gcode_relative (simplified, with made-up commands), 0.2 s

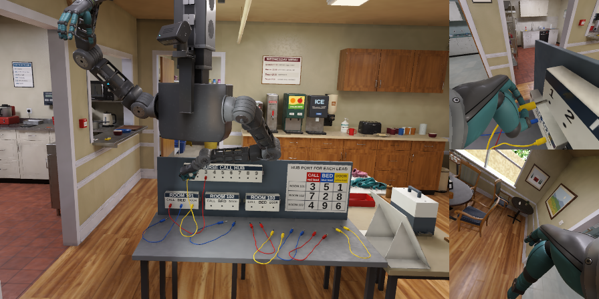R 470 -253 955, 0 0 -100, 100 0 0, 96, tips 15 -12 123, 21 106 124, 4 106 125, -13 107 122. L -229 -121 264, -48 -13 -87, -25 97 0, 2, tips 18 -35 107, 18 -58 109, 7 -45 63, -10 -43 56. Base. Camera 1507 545 812, -95 -25 -19, -26 97 3

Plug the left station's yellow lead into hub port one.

T2 G91 G1 X-0.4 Y-0.1 Z0.3 A0.0 B0.0 C0.0 S0.0
